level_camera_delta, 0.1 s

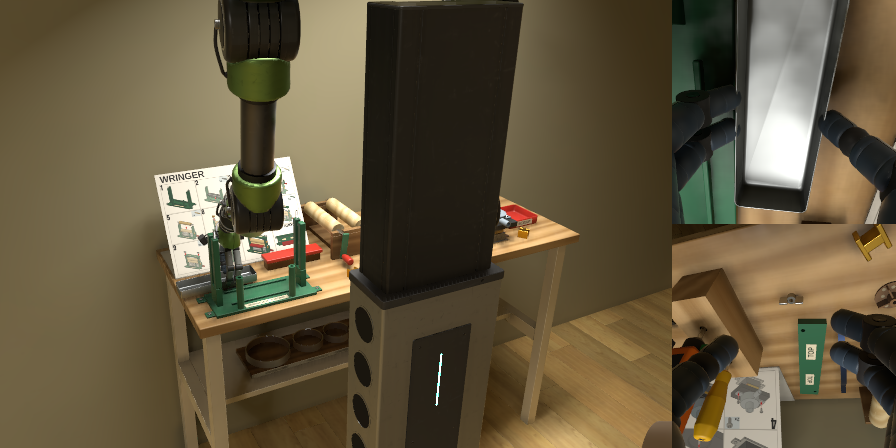R 277 659 1605, 0 94 34, -94 12 -31, 60, tips 0 -39 145, 12 38 146, -12 38 146. L -290 804 1489, -7 100 -5, -46 2 89, 50, tips 0 31 145, 12 -36 147, -12 -36 146. Base. Camera 840, 0 40 92, 100 -1 0

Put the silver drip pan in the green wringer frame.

R501500499500500500501t500500500i500500500m500500500 L500482500500500500485t500482495i500523495m500513498 B500500500
